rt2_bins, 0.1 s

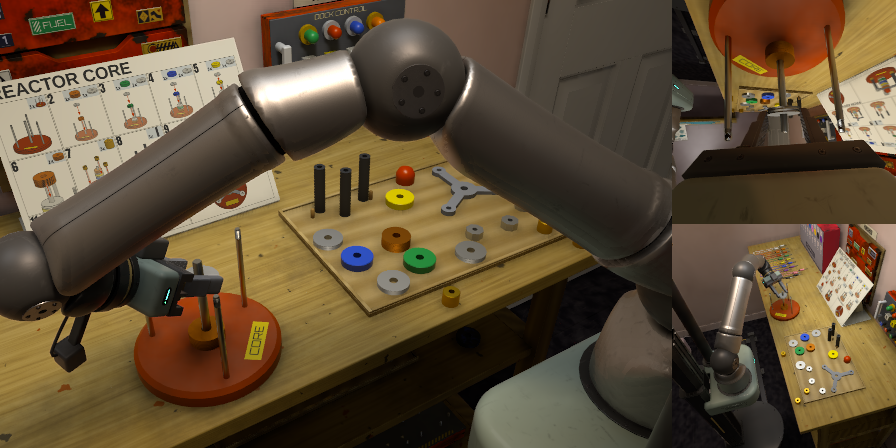R 375 426 990, 36 -74 -57, 90 44 0, 46. Base. Camera -211 582 1479, 70 -42 -58, -51 -86 1

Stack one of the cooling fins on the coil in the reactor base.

0 128 128 115 128 128 128 176 128 128 128
